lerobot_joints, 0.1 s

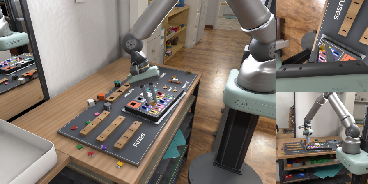R joints 59 36 3 106 16 57 90, 324 -339 100, 5 39 -92, 38 -86 -35, 17. Torso joints 481. Base. Camera 948 -71 521, -77 -41 -49, -47 88 0
{"j1.pos": 59.4, "j2.pos": 36.2, "j3.pos": 2.6, "j4.pos": 105.7, "j5.pos": 15.7, "j6.pos": 57.4, "j7.pos": 90.2, "grip.pos": 15, "t1.pos": 480.5, "forward.pos": 0.0, "left.pos": 0.0, "turn_left.pos": 0.0}

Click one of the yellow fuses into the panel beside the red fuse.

{"j1.pos": 54.6, "j2.pos": 35.0, "j3.pos": -3.0, "j4.pos": 106.9, "j5.pos": 9.9, "j6.pos": 57.2, "j7.pos": 98.4, "grip.pos": 0, "t1.pos": 480.5, "forward.pos": -0.1, "left.pos": 0.0, "turn_left.pos": 0.0}
